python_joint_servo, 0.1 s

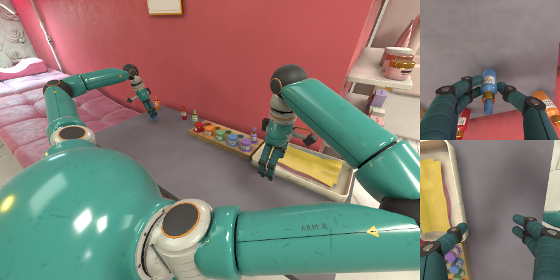R joints 130 93 -58 122 115 -106 -116, 426 -261 143, 9 -1 -100, -100 0 -9, 79, tips 0 -49 146, 12 47 146, -12 47 147. L joints 118 106 -78 92 -73 78 79, 553 468 47, 24 -11 -97, 42 91 0, 22, tips 0 20 146, 12 -19 147, -12 -19 147. Torso joints 252. Base. Camera -10 -379 503, 65 52 -55, 61 -79 -2
right.servo_j([2.269, 1.620, -1.015, 2.121, 2.005, -1.847, -2.024])
right.gripper.move(0.079)
right.move_thumb(0.000, -0.049, 0.146)
right.move_index(0.012, 0.047, 0.146)
right.move_middle(-0.012, 0.047, 0.147)
left.servo_j([2.055, 1.853, -1.353, 1.598, -1.279, 1.358, 1.371])
left.gripper.move(0.022)
left.move_thumb(0.000, 0.020, 0.146)
left.move_index(0.012, -0.019, 0.147)
left.move_middle(-0.012, -0.019, 0.147)
torso.move(0.252)
base.move(0.000, 0.000, 0.000)

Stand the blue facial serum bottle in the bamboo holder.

right.move_thumb(0.000, -0.048, 0.146)
right.move_index(0.012, 0.048, 0.146)
left.gripper.move(0.007)
left.move_thumb(0.000, 0.018, 0.145)
left.move_index(0.012, -0.018, 0.147)
left.move_middle(-0.012, -0.017, 0.146)
